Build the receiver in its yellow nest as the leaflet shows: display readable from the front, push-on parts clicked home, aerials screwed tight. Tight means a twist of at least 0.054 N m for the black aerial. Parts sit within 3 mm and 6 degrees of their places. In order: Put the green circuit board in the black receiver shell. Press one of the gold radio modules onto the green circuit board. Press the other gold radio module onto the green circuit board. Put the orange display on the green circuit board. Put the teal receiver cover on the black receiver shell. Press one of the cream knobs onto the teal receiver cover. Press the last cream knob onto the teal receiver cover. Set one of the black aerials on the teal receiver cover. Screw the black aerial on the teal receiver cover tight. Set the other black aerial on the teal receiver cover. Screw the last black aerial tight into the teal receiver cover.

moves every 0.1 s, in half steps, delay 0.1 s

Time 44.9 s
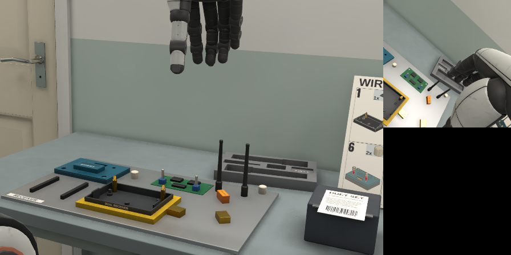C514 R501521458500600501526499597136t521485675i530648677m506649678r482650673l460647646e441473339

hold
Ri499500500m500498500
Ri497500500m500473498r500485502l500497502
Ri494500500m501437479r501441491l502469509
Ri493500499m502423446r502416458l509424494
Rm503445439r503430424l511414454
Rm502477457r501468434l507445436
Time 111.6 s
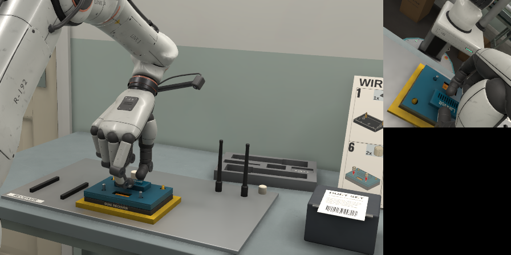C514 R474589480502600500460501408013t525542655i526588656m509564589r486561580l469559573e453495418

R502518497
R502520497
R501522498
R501524498
hold
R502526497
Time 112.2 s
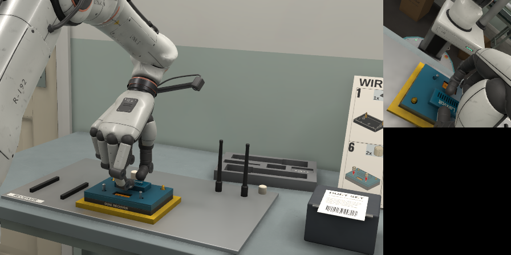C514 R474590480502600501460502409014t526541654i527588655m509564589r486561580l469559573e453495418

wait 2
R501516498
R501508498
R501504498
R501500498t501514495i501487495
Rt500505498i500495498
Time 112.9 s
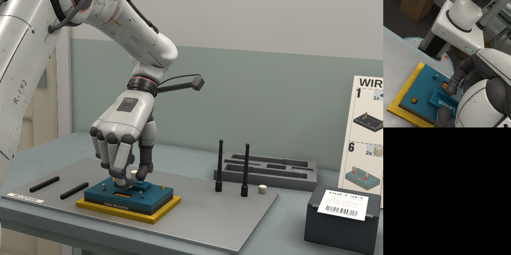C514 R474590480502600500460501408013t525541655i527588656m509564589r486561580l469559573e453496418

Rt500499499i500500499
Rt500498499i500501499
Rt500497500i500502500
Rt500497500i500503500
Rt500499500
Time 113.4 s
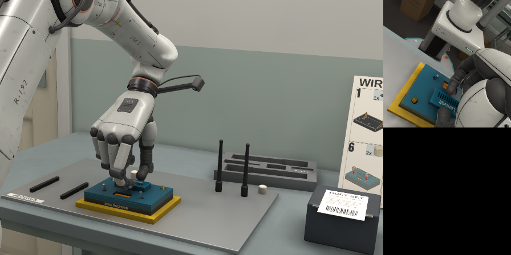C514 R474590480502600500460501408017t525539654i527590655m509564589r486561580l469559573e453496418

Ri500503500m500499503r500499502l500499502
Rt499500501i498502501m500499508l501497504
Ri498502501m500499508r500497508l501497508
Rm500500509r500498505l501499505
Rm500500508l500500503
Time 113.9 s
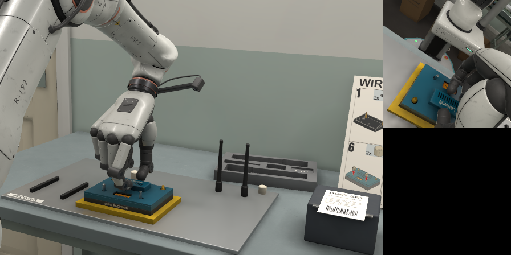C514 R474590480502600500460501408019t524538655i525593656m509563598r486558587l469556579e453496418

Rt500501500m500499507r500500503l500500502
hold
Rr500500503l501500502
R501494498r500500503l501500502
R499474502500498500500l501500502
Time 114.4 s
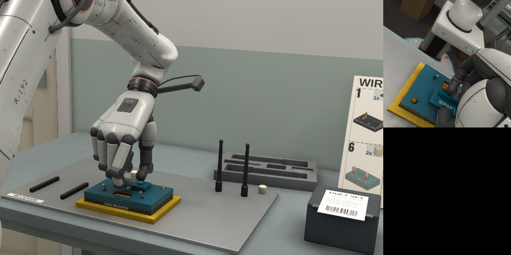C514 R474590480502600500460501408017t525539655i525594656m509561605r486558590l469556582e453496418

R498456511500492500500t500503500i500498501r500499504l501499503
R496464533500472500500t500505500i500496501
R495488553500452500500i500495500l500500501
R490506565499440502500t500503500
R490516565498438499500t500502499i501496498m500500499r500500499l500500499
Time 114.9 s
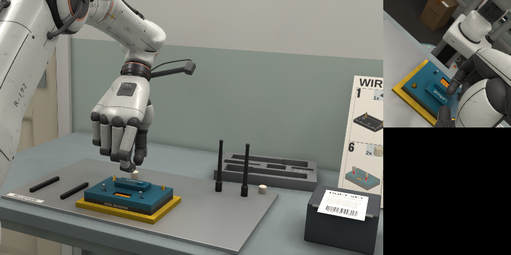C514 R472584491501600501491501400011t525544655i525590657m509561605r486557594l470555585e449501424

R491520563498440499500t500499500i500499500m500500501r499500500l501500500
R491518563500440500500t500500499i500497499m500501500r500500499
R493518564502438501500t500507497i501492497m500501497r500501497l500501497
R492518561503440499500t500501500i500501500m500500501r500501500l500500501
R494518555501452498500r500500501l500500501
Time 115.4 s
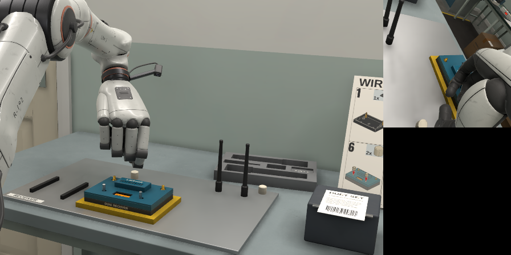C514 R470589508500600499546500411003t525548653i526584654m509562603r486558592l470556583e442510433

R494514548501464498500i499505502
R494514539503480499500
R498512529
R500510514
R500506504
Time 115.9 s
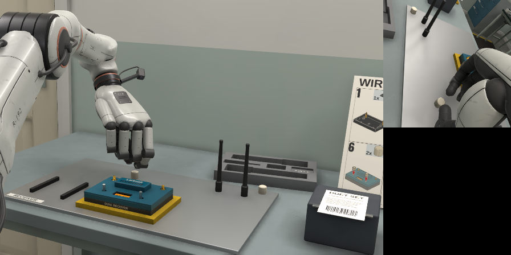C514 R469593517500600499560499420009t525545654i525589656m509561606r486557594l470556585e439518438

R500502500
hold
hold
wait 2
R503502495
R506506494
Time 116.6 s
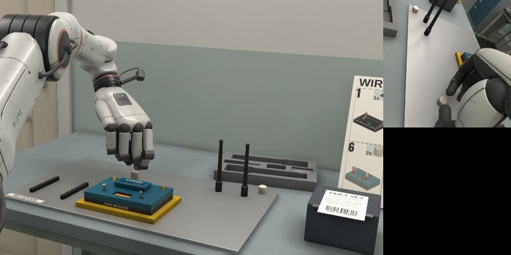C514 R469593518500600500560500420009t525545654i525589656m509561606r486557594l470556585e439518438

R507506493
R507506493
R506506494
R503508495
R502510497
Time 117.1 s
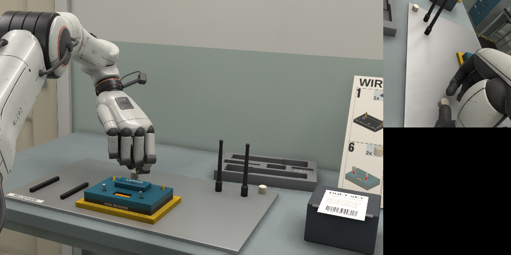C514 R470596517500600500560500420009t525545654i525589656m509561606r486557594l470556585e440517437

R501508498
R501504498
R501500498
hold
Rt500505500i500497500
Rt500507500i501495500
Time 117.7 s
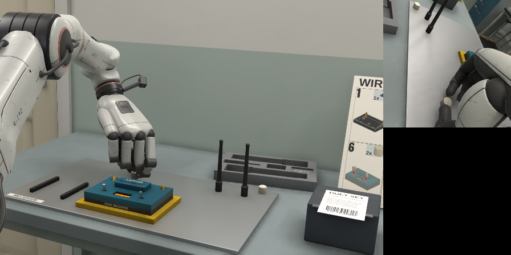C514 R470598517500600500560500420009t525545654i525589656m509561606r486557594l470556585e440517438

hold
Ri501495500
Rt500499499i500499499m500500499
Rt500502498i500496498m500500496r500500497l500500497
Rt501506497i501493496m500499495r500500496l501500496
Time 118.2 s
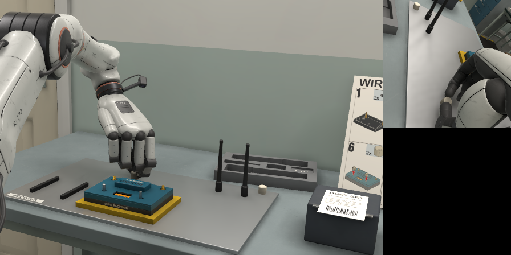C514 R470598517500600500560500420002t524550654i526584657m509561605r486557594l470556585e440517438

Rt501507497m500500495r500500496l501501496
Rt501508497i501492497m500500495r500500496l501501496
Rt501507497i501493497m500500495r500500496l501501496
Rt500504499i500496499m500500496r500500496
Rt500503499i500497499m500500496r500501496l500501497
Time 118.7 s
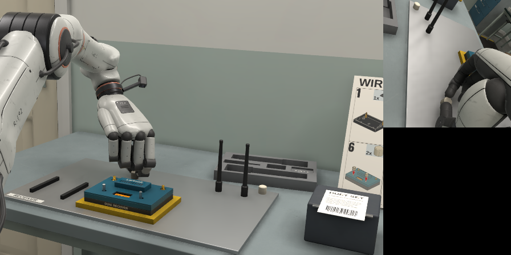C514 R470598517500600500560500420001t525550654i525583656m509561597r486557587l470557578e440517438

Rm500500496r499501496l500501497
R500496496500498500500m500501496r499501496l500501497
R499474490500488500500t501504499r499501497
R496452481500478500500m500502498r500502498l500501498
R491448461500470500500i501496498
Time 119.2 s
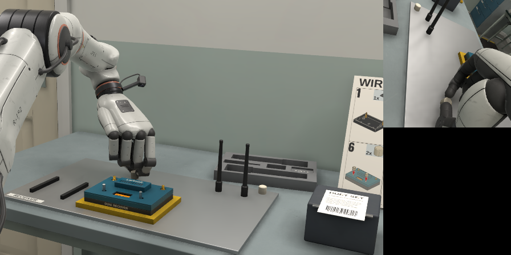C514 R470594515500600500565500424001t525550654i525583657m509562591r486558581l470558574e439511434

R487462445500466500500t500505498i501495498m500501499r500502499
R484468436501462498500t500506497i501493497m500501499r499502499
R484474428499460497500t500507497
R481480417498456499500t501508496i501492496
R480484415498454499500t501509496m500500499r500501499
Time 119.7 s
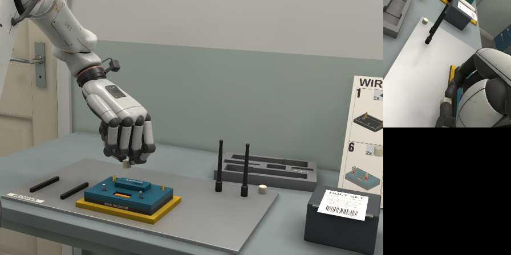C514 R466585500501600501587500451002t524550655i525583657m509564590r485561580l469559573e435487409

R480484415498456499500i502491496
R482488423498460499500
R486494432498466499500
R488500448498474499500
R491504461497484501500
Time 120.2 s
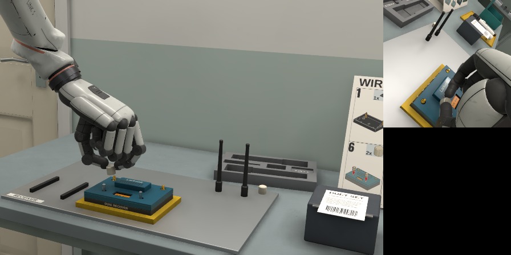C514 R461583480501600502599499487002t524551655i526583657m509564589r486561580l469559573e434475382

R494508475499492502500
R500508488500496500500
R502506497t501508497i501492496l500500499
Rt501505498i500495498
Rt501504498i500496498
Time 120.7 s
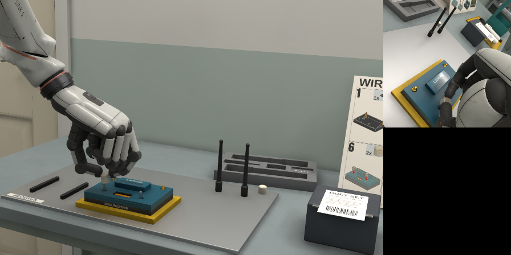C514 R460585475501600502600499494002t524550655i526583657m509564589r486561580l469559572e434474379

Rm500500501l501500501
Rr500500501
R499500497
R497504498
R497508498
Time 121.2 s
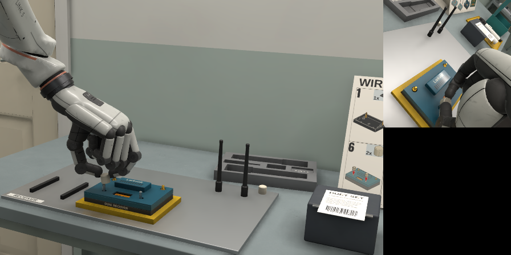C514 R460585475501600501600499494002t525550655i525583657m509564590r486561580l469559573e434475379

R499508497
R501508498
R503508499
R501508498
R501508498
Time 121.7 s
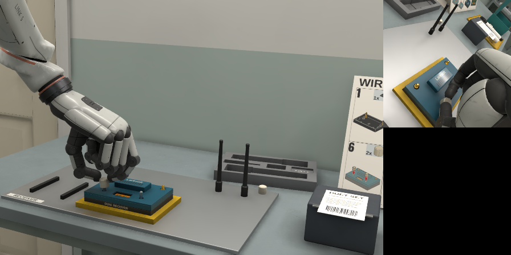C514 R459587475501600501600499494002t525550655i525583657m509564590r486561580l469559573e434475380

R501506498
hold
Ri501495498
Rt501505498i501494497r500500499
Rt501506498i501493497
R501502498t501511496i502489495r500499500
R501506498t502516493i503484492
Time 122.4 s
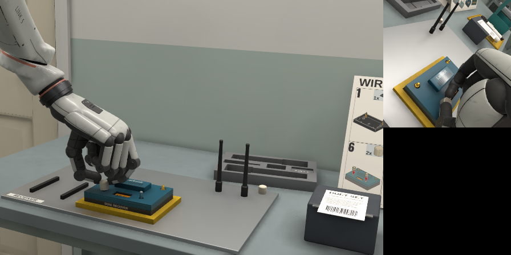C514 R459588475501600502600499494002t525550654i525583657m509564590r486561580l469559573e434475381

R501510498t502518492i503483490
R501514498i504482490r499501499
R501516498
R501520498m500500499l500500499
R501522498
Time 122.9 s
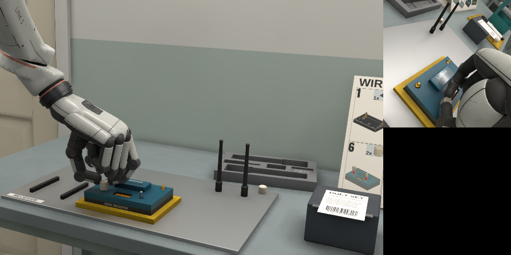C514 R459589475501600502600499494002t523551654i528583656m509564590r485561580l469559573e433475381

R499524497
R501524498
R501526498
hold
hold
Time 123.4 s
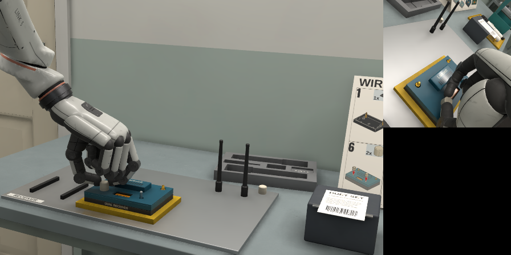C514 R459590475501600503600499494002t523551653i528583656m509564589r485561580l468559572e433475381

R501516498
R501508498
R501504498
R501502498t503513494i501486493
R501502498t501504498i500495498
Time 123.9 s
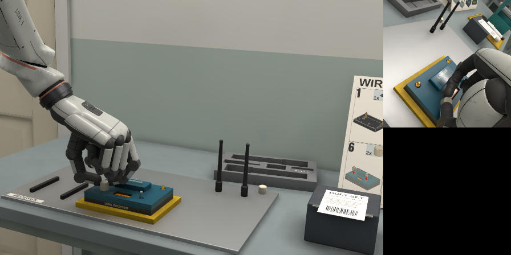C514 R459589475501600502600499494002t523551654i529583657m509564589r485561580l468559572e433475381

Rt500499500i500500499
Rt500498500i500502500
Rt500497500
Rt500497500i500503500
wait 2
Ri498502500m500498506r500497504l501498504
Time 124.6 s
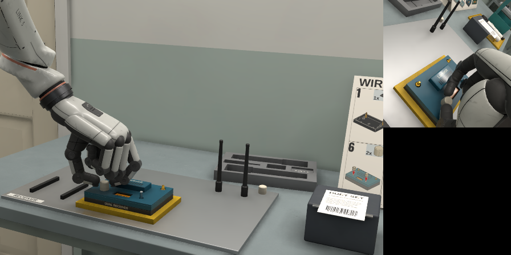C514 R459590475501600501600499494007t523547653i529586656m509564589r485561580l468559572e433475381

Rt501499501m500497510r500498504l501498505
Ri497501500m500498512r500497510l501498508
Rt501499501m500500509l501499506
Rm500501506r500500505
Rr500500503l501500502
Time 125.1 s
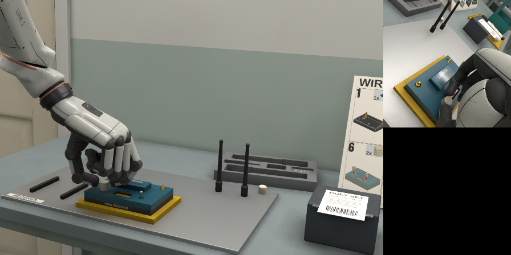C514 R459590475501600501600499494008t524546655i525588656m509562603r485558590l469556581e433475381

Rm500500502r500500503l501500502
R501494498l501500502
R503470499500494500500r500499502l501500502
R512446500500486500500t501499500i500501500l501499502
R540434508499470502500
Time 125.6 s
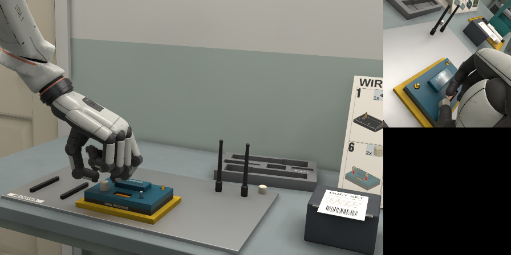C514 R460583476501600502600499499008t524545655i525588656m509562605r486557594l470556584e434474377

R569438517499452502500
R592454522500444500500
R598472524500442500500
R597480526500444500500
R596480524503446499500
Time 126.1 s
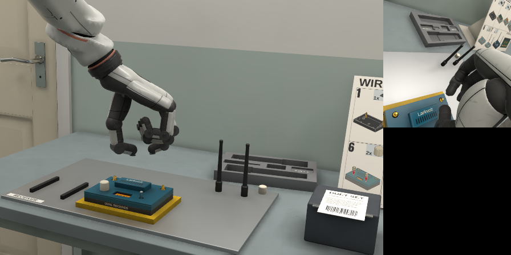C514 R483572482499600499588501547009t525545655i525589656m509562605r486557594l470555585e437473367

R586484521503452499500
R571486518503462499500
R565488517503464499500
R563490516503464499500
R560488517503468499500
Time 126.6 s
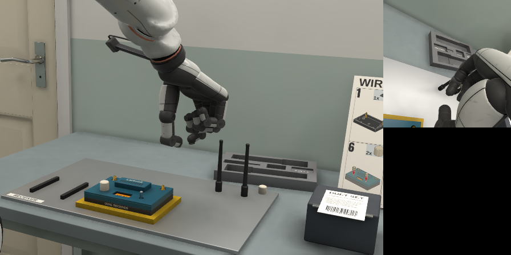C514 R503569488499600499563501578009t525545655i525589656m509562605r486557594l470555585e441473372

R560488517503468499500
R560490517503466499500
R563490516503464502500
R565488517503464502500
R568488519502462501500
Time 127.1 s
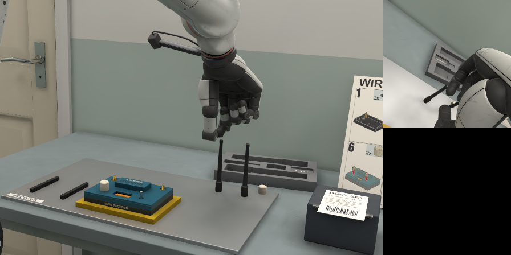C514 R521565493500600500534501594009t525545655i525589656m509562605r486557594l470555585e452477381

R576492522502458501500
R588498525502452501500
R585522523502448501500
R571552518502446501500
R545572511503448502500
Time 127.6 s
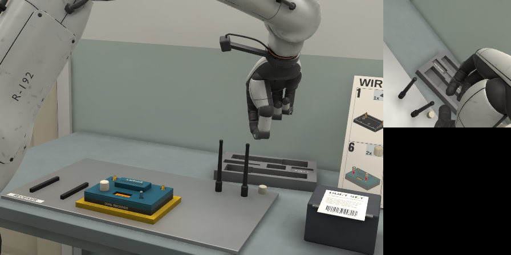C514 R542569499500600499489501599009t525545655i525589656m509562605r486557594l470555585e476491397

R523580505502452501500
R506576501502462501500
R500564500500472500500
R497550498500480500500
R497538498500490500500
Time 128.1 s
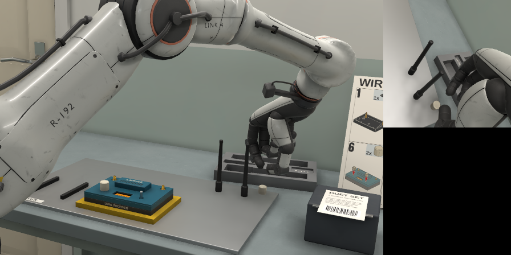C514 R545588500500600500456500590009t525545655i525589656m509562605r486557594l470555585e488505405

R498524499
R498514499500500500500
hold
hold
R498498499
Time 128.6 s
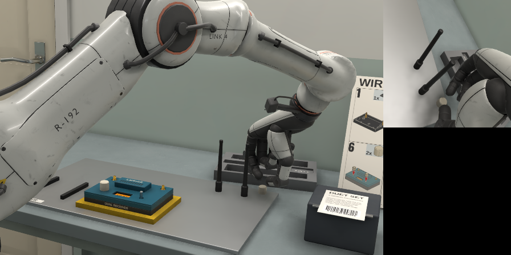C514 R545593500500600499455500589009t525545655i525589656m509562605r486557594l470555585e489507406

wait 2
R498500499
R496504500
R493508503
R493506503
R494506501
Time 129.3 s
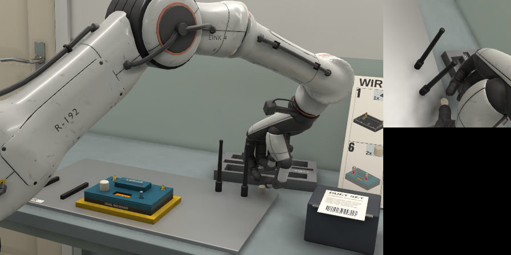C514 R544594500499600499455500589009t525545655i525589656m509562605r486557594l470555585e488507407

R497508501
R498510499
R498508499
R498504499
R499502497
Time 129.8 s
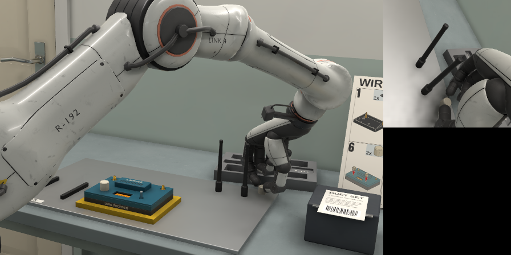C514 R544597501500600499455500590009t525545655i525589656m509562605r486557594l470555585e489508407

R499500497
hold
Rt500504500i500497500
R498498499t500505500i500496500
Rt500505500i500496500
Ri500495500
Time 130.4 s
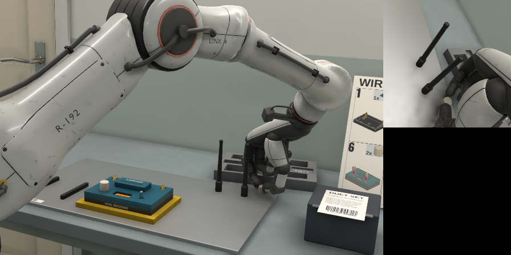C514 R544597501500600499455500590003t525549655i525585656m509562605r486557594l470555585e489508407

Rt499502500
Rt500500499i500499499
Rt501503497i501496497m500500497r500501497l500501497
Rt501507496i501493496m500499495r500500496l501500496
Rr500500496l501501496
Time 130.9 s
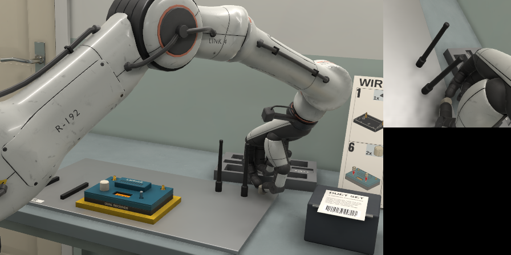C514 R544597501500600499455500590001t525550654i526583655m509561602r486557591l470556582e489508407

Rt500508497i501493497m500500495r500500496l501501496
Rt501506498i501494498m500500495r500500496l501501496
Rt500503499i500497499r500501496
Rm500500496r500501496l500501497
R498490499m500500496r500501496l500501497
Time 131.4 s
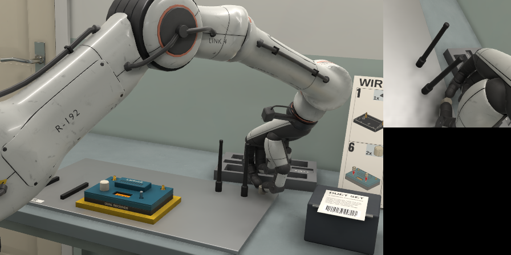C514 R544597501500600499455500590001t524550654i525583656m509561595r486557585l470557577e489508407

R498466499m500501496r500501496l500501497
R498436499t501503499l500501498
R498408499m500502498r499502498l500501498
R498394499
R498386499t501504499i501496499r499502499
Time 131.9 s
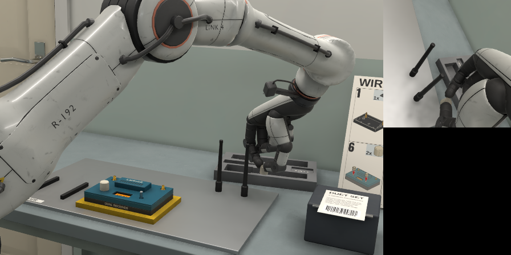C514 R544579501500600500455500589002t525550654i526583656m509563591r486559581l469559573e487504405

R488400493500500500500t501505498i501495498m500501499r500502499
R459430479t501506498i501494498
R428464464r500501499l500501499
R414500456m500500499
R411522454t501507497i501494497
